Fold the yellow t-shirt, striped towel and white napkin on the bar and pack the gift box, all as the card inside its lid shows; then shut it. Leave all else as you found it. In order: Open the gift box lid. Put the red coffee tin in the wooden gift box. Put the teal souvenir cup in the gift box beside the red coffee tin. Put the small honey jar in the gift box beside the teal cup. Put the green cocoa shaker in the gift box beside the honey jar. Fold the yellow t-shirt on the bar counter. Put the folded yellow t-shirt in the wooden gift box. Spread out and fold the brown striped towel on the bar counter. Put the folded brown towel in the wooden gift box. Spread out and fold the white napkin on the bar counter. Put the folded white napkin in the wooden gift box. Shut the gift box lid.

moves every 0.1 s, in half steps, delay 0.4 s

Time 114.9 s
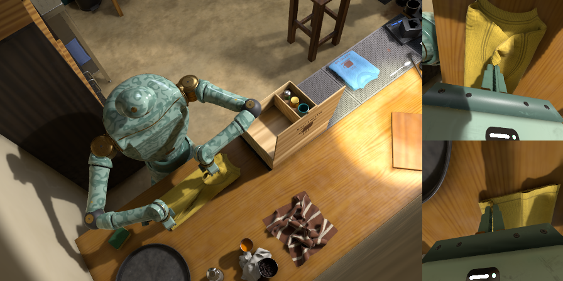C563 R391905341500600500441500580005e319856336 L441898401500600501560501420003e494837448

hold
hold
hold
R496498507500500500515 L496498507500500500516
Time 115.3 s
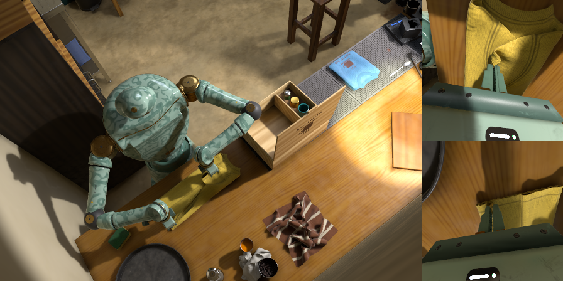C563 R391907342500600500441500580005e318857337 L439905402500600501559501420003e494842448

R493496513500500500530 L492496514500500500532
R490494516 L489494517
R489486514 L490488516
R493464510 L493464510
R496446504 L496446504
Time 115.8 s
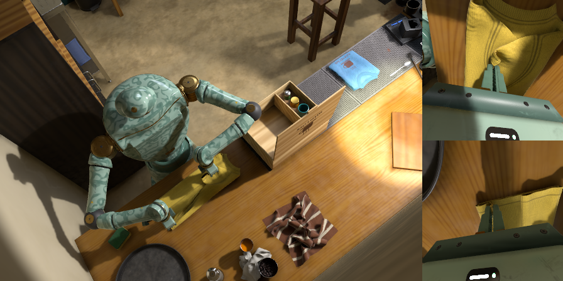C563 R390907342500600500441500580013e318857337 L439906403500600501559501420006e494842448

R499458501 L499458501
R499484501
hold
hold
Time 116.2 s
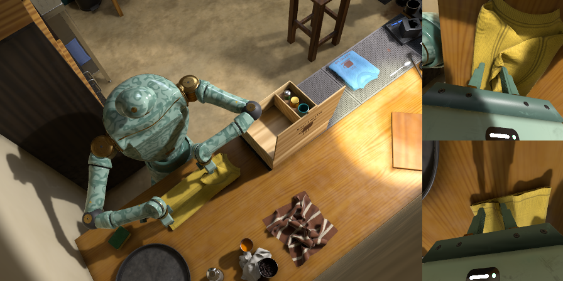C563 R389904345500600500441500580035e316856337 L437903406500600501559501420035e494840449

R500496500 L499496501
R499480499501500499500 L497480500497500503500
R500460497503500494500 L497462497497500506500
R499438496506500491500 L497440494494500509500
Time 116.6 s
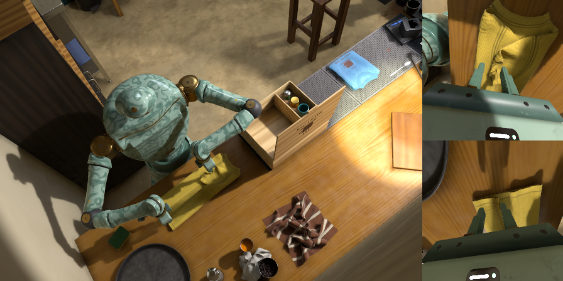C563 R388899345500600500441500581035e317853336 L437897406500600501559501420035e494837449

R499420493508500489500 L494422492493500510500e507460518
R497410492508500489500 L494412492492500511500e506458520
R497408492508500489500 L493412493492500511500
R497408492508500489500 L494412492490500513500
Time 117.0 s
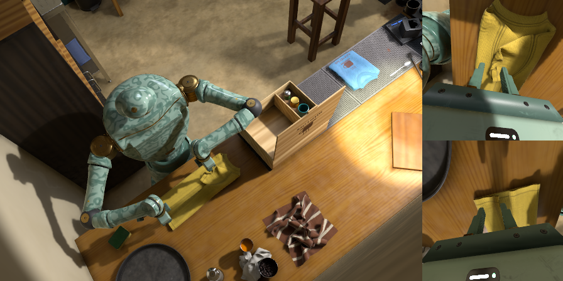C563 R388895344501600501441500581035e316851336 L437894405498600500559501420035e495836450

R499412493508500489500 L494414492492500511500
R497428494507500490500 L496430493493500510500
R499446496504500493500 L496448496496500507500
R500470497 L497474497
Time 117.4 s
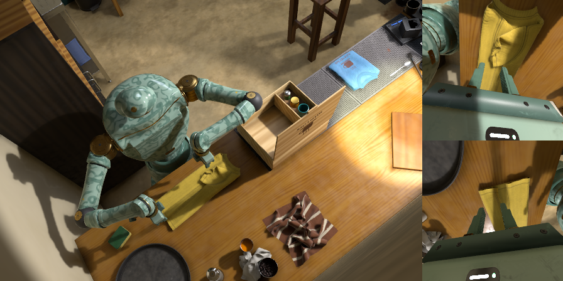C563 R388877342509599507441500581035e314844335 L436877404490599494559501420035e496828453

L499490499499500501500
hold
hold
B500499500
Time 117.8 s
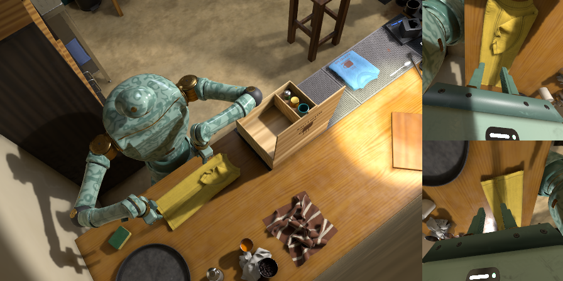C563 R388862341516598512441500581035e313838335 L435862402483598488559500420035e496823456

B499492500
L499500501 B498479501
B498468502
B497464502
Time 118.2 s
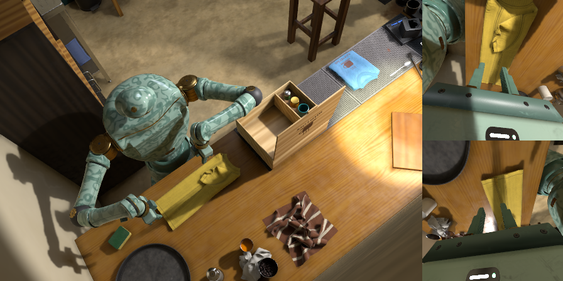C563 R388861341516598512441500581035e313837335 L435861402483598488559500420035e496823456

B497469501
B498482501
hold
hold
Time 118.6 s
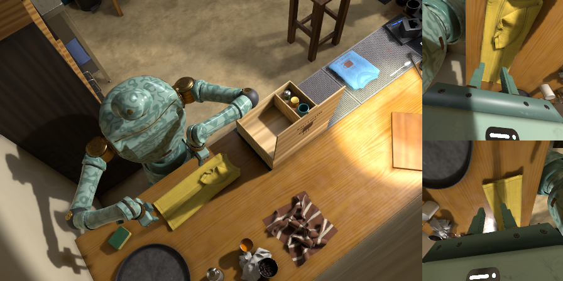C563 R382861337516598512441500580035e307837331 L429861398483598488560500420035e490823452

hold
hold
hold
hold
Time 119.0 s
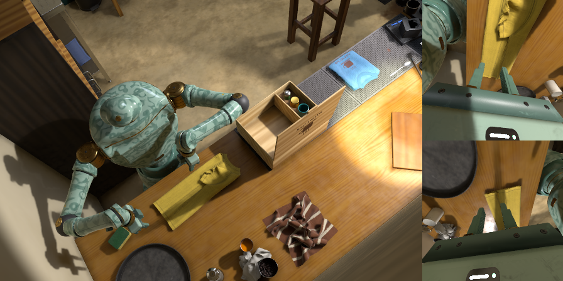C563 R374861332517598512440500580035e300837327 L421861394483598488560500420035e482823448

L499500501500502500500
R501502501500494500500 L494500500499516499500
R503506500497488500500 L490502496497534494500
R507512499494482500500 L483506492494556492500
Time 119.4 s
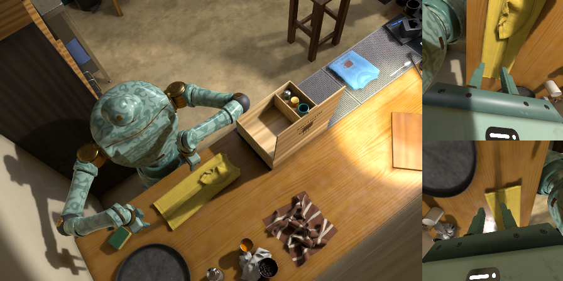C563 R375861333516598512440500580035e300837327 L421861394483598488560500420035e482823448

R510514499494478500500 L479508490493570490500
R511516497494474500500 L476508490491578489500
R513516499494472500500 L476508490491580489500
R511516500493474499500 L476508490491580489500
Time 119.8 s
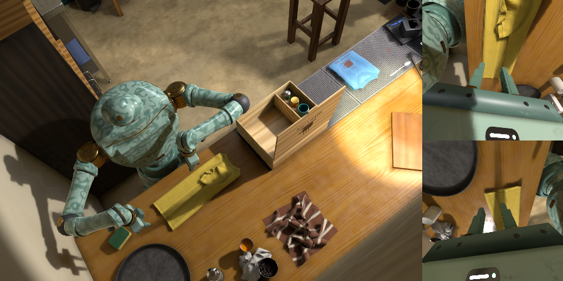C563 R375862333516598512437500578035e300837327 L420861394483598489550499413035e482823447

R510518499493474499500 L477508489491580489500
R510516499494474500500 L477508489491580489500
R510516499494474500500 L477508489491580489500
R511516500494474500500 L477510489493580490500
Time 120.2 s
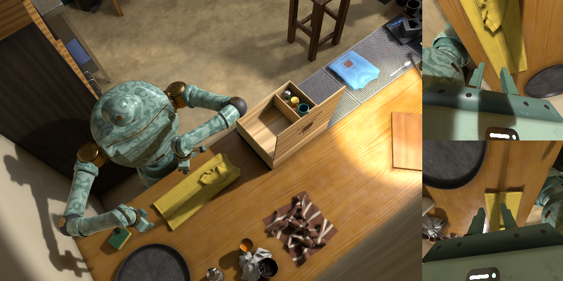C563 R378865332514598511424503565035e303837326 L416863391485599492498492400035e478820441

R511518500494474500500 L475510489494580489500
R511516503496474501500 L473512487494580489500
R511516506497474500500 L472514489496580490500
R513516507497472500500 L472518489499580490500
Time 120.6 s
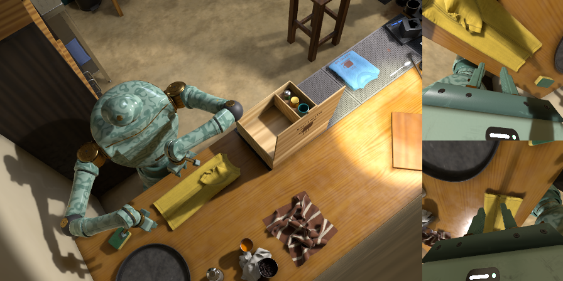C563 R380869332512599509413506550035e305838326 L411865389489599494443489419035e474817435

R513516507496472501500 L472518489499582490500
R511516506497474503500 L470516487499582490500
R513516507497474503500 L470516487499580490500
R511516508497474500500 L470516487499582490500
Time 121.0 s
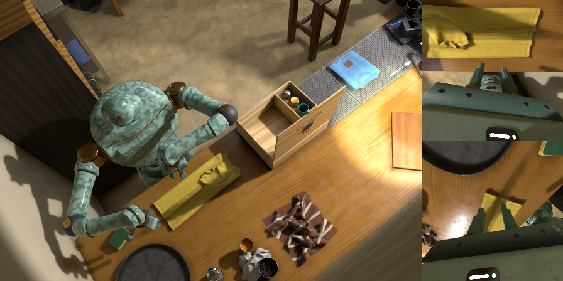C563 R383872332510599508405507532035e307838326 L406868386494600495407492464035e469814429

R510516507497474500500 L472516486499580490500
R510518507497474503500 L472516486499582490500
R513518507497474503500 L472518486499582490500
R513516507497474500500 L469522486499580493500
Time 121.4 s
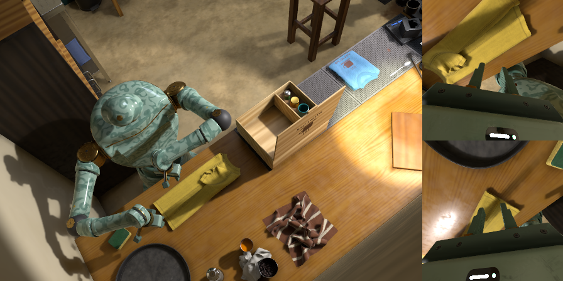C563 R385876333506599508401505512035e311838326 L400871383499600497402499522035e462812422

R511518508499472501500 L465524482501580493500
R509518508499472501500 L465526479503582494500
R509518508499474501500 L465526479503582494500
R509518508499474501500 L465528479503580494500
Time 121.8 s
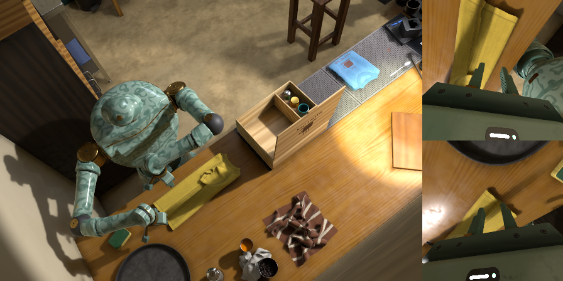C563 R388880334504600507400504493035e314838326 L394875380504600495431506572035e454810417

R509518508499474501500 L465528479501580493500
R509520508499472501500 L465528479501582493500
R509520508500472503500 L463528478503582494500
R509518508500474503500 L465528479504580493500
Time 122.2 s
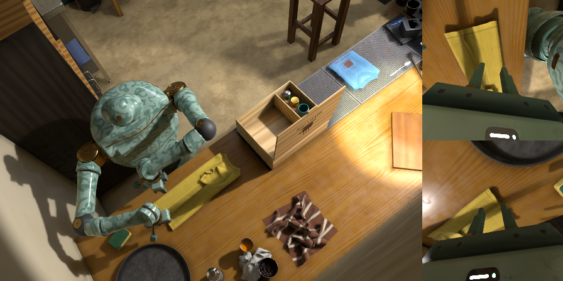C563 R390884336501600507404503473035e317838326 L387881375505600494484506598035e446810412

R509518508499476501500 L465526479503578494500
R507514507499478501500 L470522485501564496500
R506510506500484500500 L477516489501548496500
R503504503500492500500 L489506494500526497500
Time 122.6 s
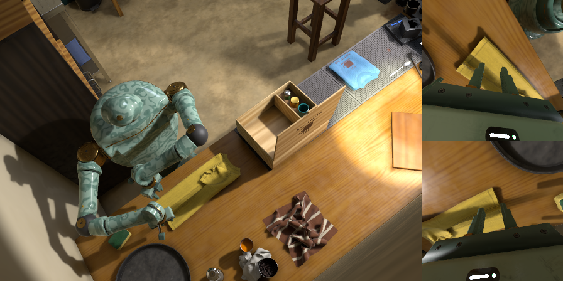C563 R392889338498600506411501455035e320839326 L379887370506600493541504591035e437812407

hold
hold
hold
R501512501 L503514500
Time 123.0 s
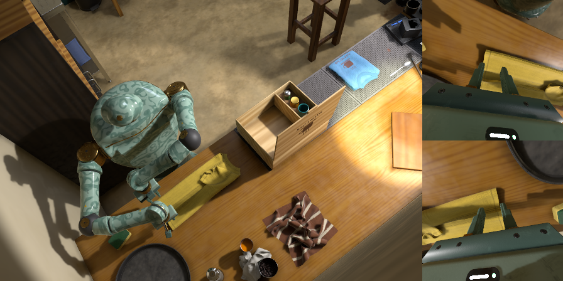C563 R393892339496600506419500441035e323839326 L373892367506599492578500563035e430814404

R503530503500500500504 L504530499500500500503
R506550503 L507550499
R506558503 L507560499
R504554501 L506554500
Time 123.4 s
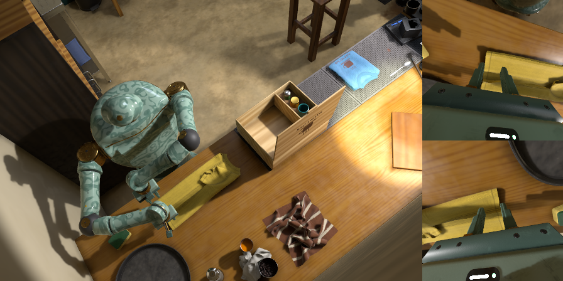C563 R393892339496600506420500441035e323839326 L373892366506599491580500559035e429814404

R503540500 L506538500
R501520501 L503518500
L501506501499498501503
L499500501
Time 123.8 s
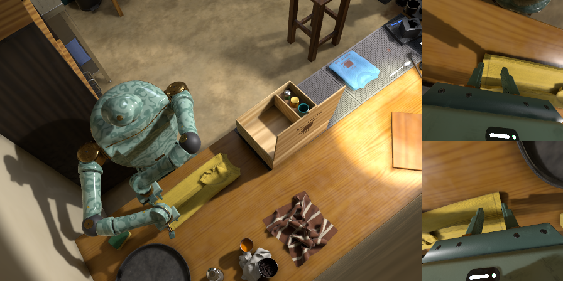C563 R394901339495600506420500440039e324845327 L374902366506599492580500559038e430820402

L499500501500500500497
R500498500
hold
hold
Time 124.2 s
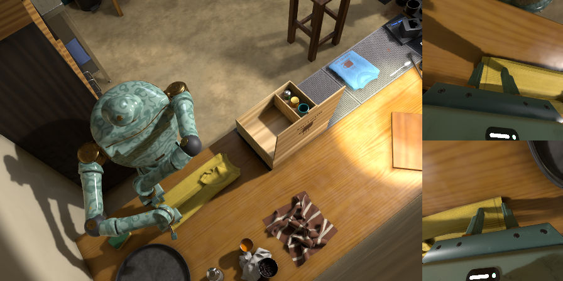C563 R395907340496600506420500440039e325848327 L375907366506599491580500560041e430823401

hold
R499504501 L500504500
R499514501 L500514500
R499518501 L501516499
R499514501 L501512499
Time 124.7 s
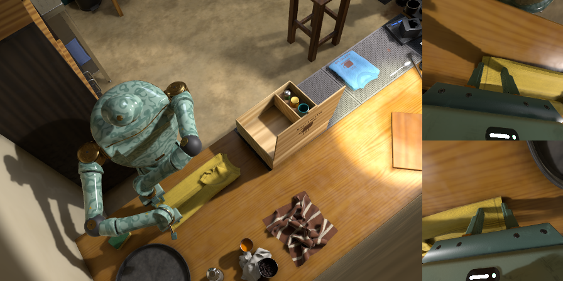C563 R395907339496600506420500440039e325848327 L375907366506599491580500560038e430823401

R499510501
R500508500 L503508500
L503506500
hold
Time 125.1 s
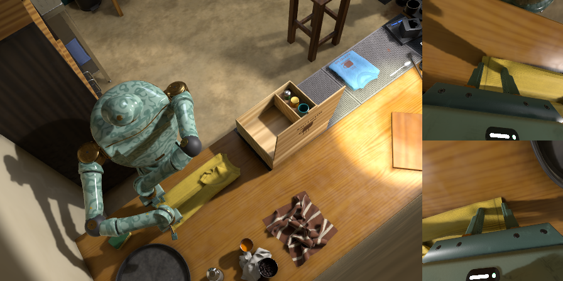C563 R395909340496600505420500440039e325849327 L375909366506599491580500560038e430824401

R500506503500500500495 L503506500500500500496
R503506503 L504504501
R506506506501500499494 L507504504501500499490
R506506506 L509506506
R506506506501500501493 L509506506500500500490
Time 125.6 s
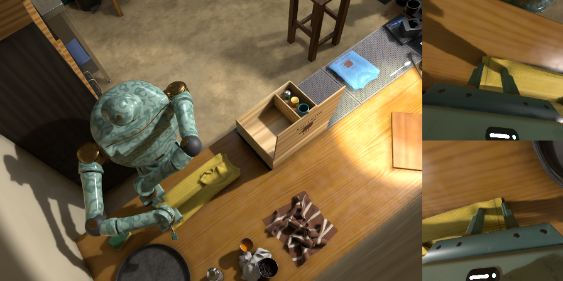C563 R395909340496600505420500440039e325849327 L375909366506599491580501560038e430824401

R507506507 L509504506
R507506507500500500494 L509504506501500499490
R506506506 L509506506501500499490
R506506506501500499492 L509506506501500499490
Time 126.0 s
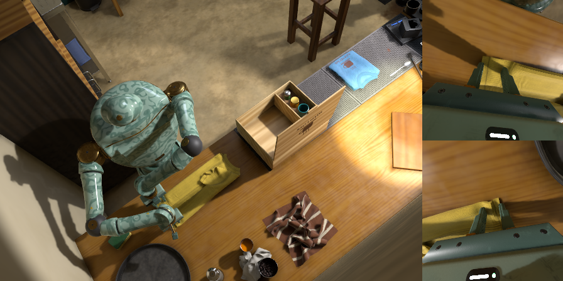C563 R395909340496600505420500441022e325849327 L376909366506599491580501560038e431824401

R510506510503500500492 L513506510501500499491
R509506508501500501495 L511506508500500500495
R506506506500500500495 L509504506500500500495
hold
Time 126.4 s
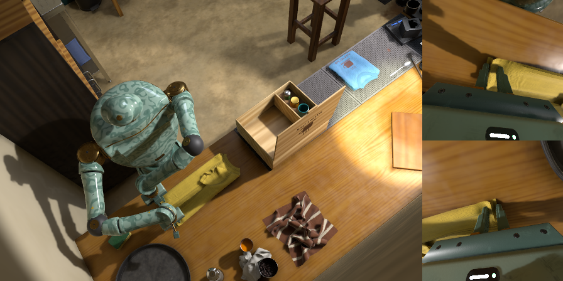C563 R397909341496600505419500441009e327849328 L377909367506599491580501560011e432824402

L501506501
L501506501
hold
R499504501
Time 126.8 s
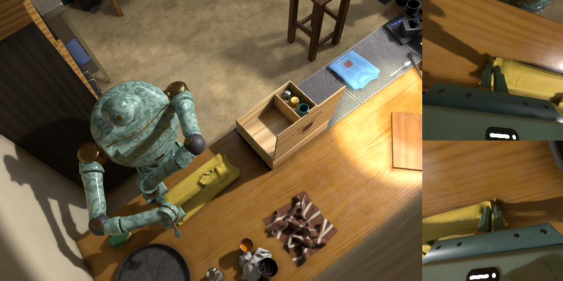C563 R398909342496600505419500441007e328850328 L378909368505599491580501560007e434823402

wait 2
R503496503 L506498503
R506484506 L509486506501500499500
R510470510501498501500 L513472510
R513458513 L513462513
R516454513 L514458514500500497500
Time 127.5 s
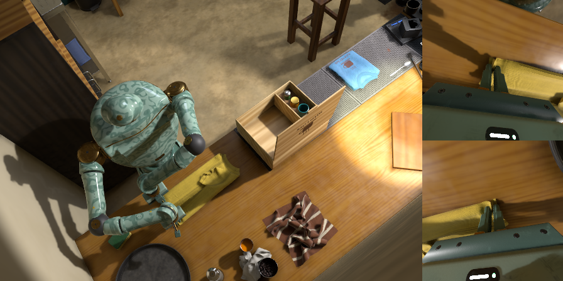C563 R398909342496600505419500441007e328850328 L378909368505599491580501560007e434823402

R518456513 L518458515
R520456514 L520458517
R521458518 L521458518
R523460520 L521460518
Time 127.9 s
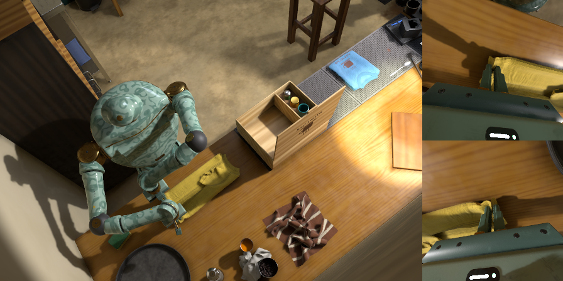C563 R400903344496600506420500440007e331846328 L381903370506599492580500560007e436819404

R521460518 L521460518
R523462520 L523462520
R528466523 L528466523
R531472525 L531472525
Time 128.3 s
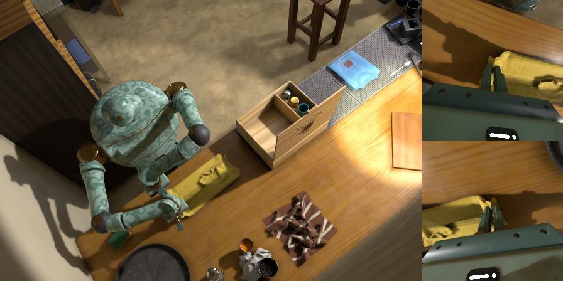C563 R405894347496600506420500440007e335841329 L385894374507599492580499560007e440813408

R533474527 L533474527
R534476525 L533476527
R534476525 L533476527
R527480521 L527482521
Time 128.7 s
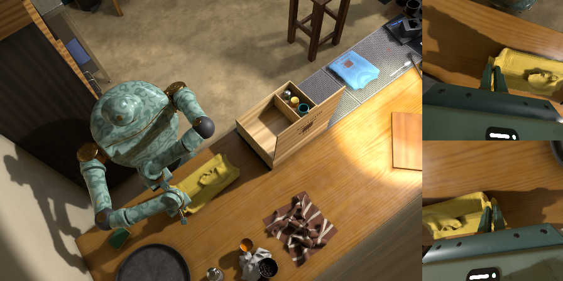C563 R410887351496600506420500440007e341837331 L391886378507599492580499560007e446807413

R520486517 L521486515
R509494508
R503496503 L501496504
hold
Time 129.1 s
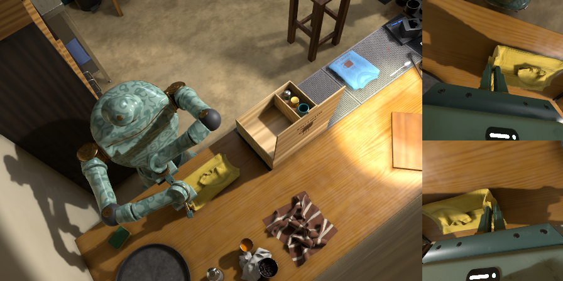C563 R417881357496600506420500440007e349833334 L397881383507599491580500560007e453803419

hold
L500500500
hold
hold
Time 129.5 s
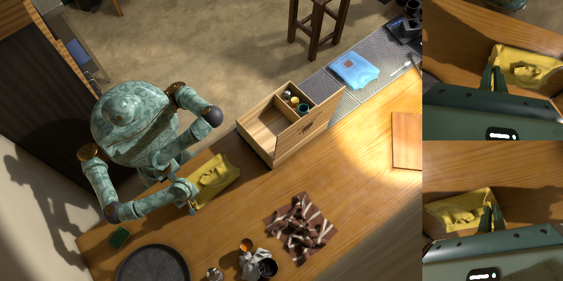C563 R419880358496600506420500440007e351832336 L399880385507599492580499560007e455802422

B500504500
B500514500
B501529499
B501543499
B501552499
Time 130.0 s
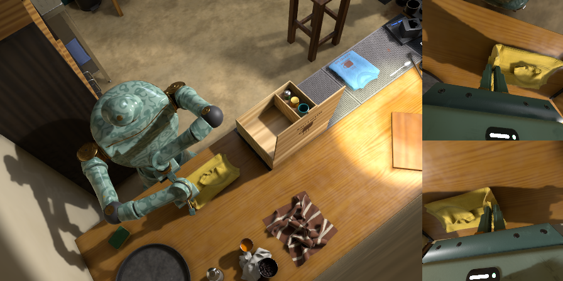C563 R419880358496600506420500440007e351832336 L399880385507599492580499560007e455802422

B501555500
B501551499
B501544499
B501531500
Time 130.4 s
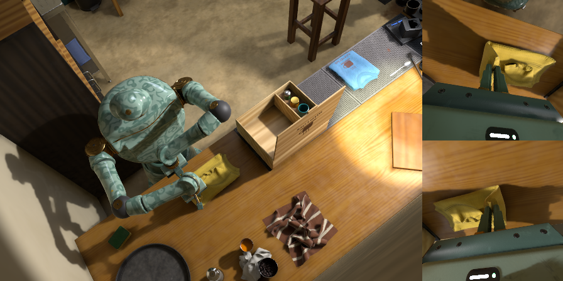C563 R430880366496600506420500440007e360832342 L410880392507599492580499560007e464802428

B500517500
hold
hold
hold
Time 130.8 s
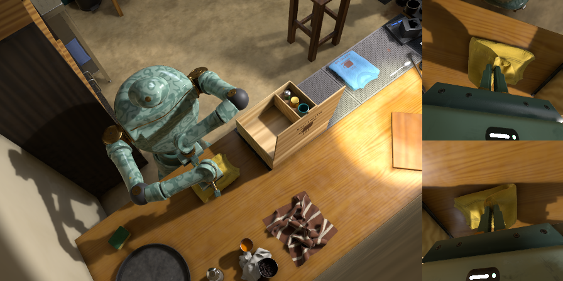C563 R446880377496600506420500441007e377832354 L427880404507599492580499560007e481802440

hold
hold
hold
hold
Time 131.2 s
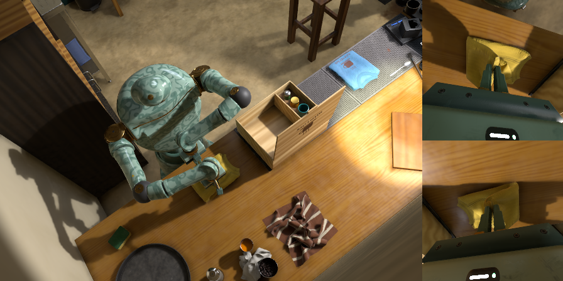C563 R448880378496600506420500441007e380832357 L428880405507599492580499559007e484802443

R506502506 L506502506499500501500
R513506513499500501500 L513506513499500504500
R520510520 L520510520497500506500
R526512525497500503500 L526514525499500507500
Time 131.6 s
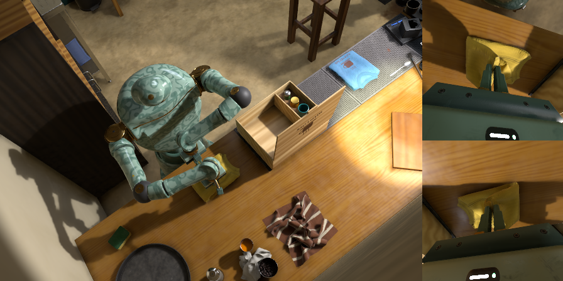C563 R448880379496600506420500441007e380832357 L428880405507599492580499559007e484802443

R528514528 L527514527499502507500
R528516528497500503500 L527516527499502507500
R526520525 L526520525496500507500
R523524523499500501500 L526524523496500507500
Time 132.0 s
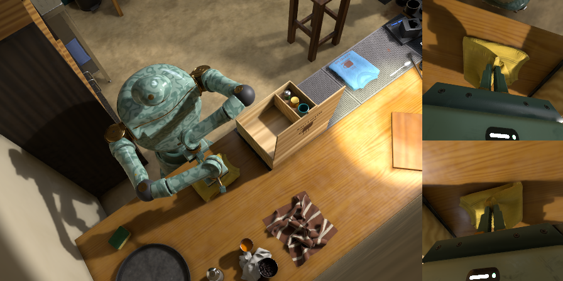C563 R451882381495600505420499441007e383832358 L431882408504599490580503559007e488803445

R523528520499500501500 L524528521499500507500
R523528520497498503500 L523528520499500507500
R523528520 L523530520497500506500
R521530518497500503500 L521530518497502506500
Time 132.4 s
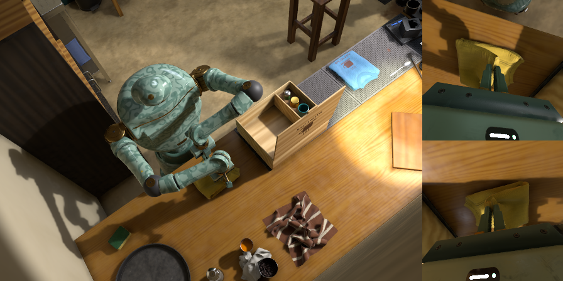C563 R457886387493600503420496441007e390834363 L437886413499599488580508559007e496807452

R518534515497500503500 L517534514497502506500
R516536513497500503500 L514536511497500506500
R513538510496500504500 L511538511494500506500
R511538508496500504500 L513536510494500506500
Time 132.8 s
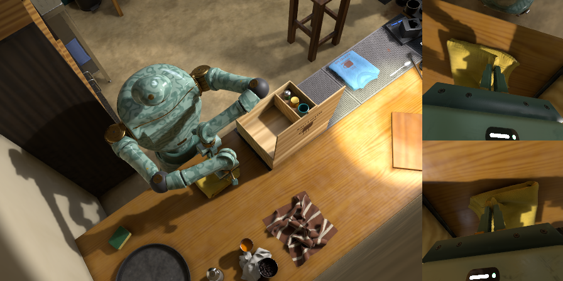C563 R461892391491600502420494440007e396837368 L442892417494599487580513559007e503812458

R510530507497500503500 L510528507
R506522506499500501500 L506522506497500503500
R503510503
L500504503
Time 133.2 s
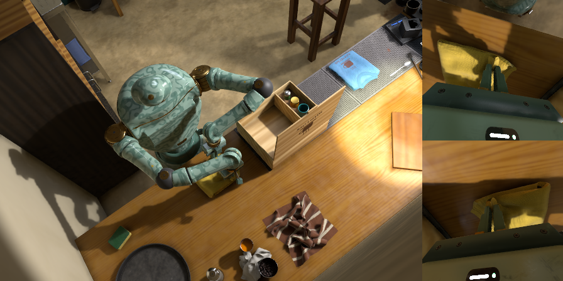C563 R465900393488599499421490440007e401840373 L445900420490598484580518558007e508818462

hold
hold
hold
hold
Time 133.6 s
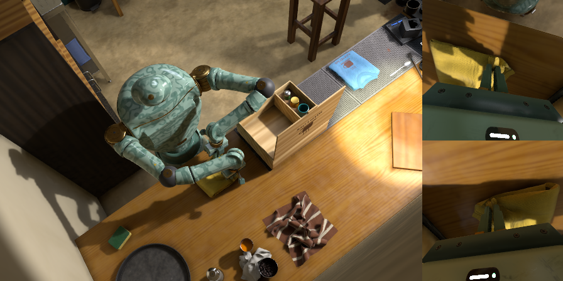C563 R466904394487599498421488440007e403843376 L446904421488598482579521557007e510822465

hold
R507500507500500500517 L507498507500502500517
R514498511500500500533 L514496511500502500533
R518494515 L518494515
R517486514 L518486513
R511460508 L511460508
R504436504 L503438503
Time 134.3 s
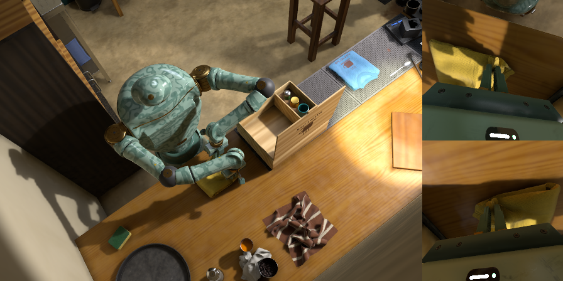C563 R466904395487599498421488440023e404843376 L447904421488598482580520557015e510822466

R499450501 L499450501
R499480501 L499480501
hold
hold
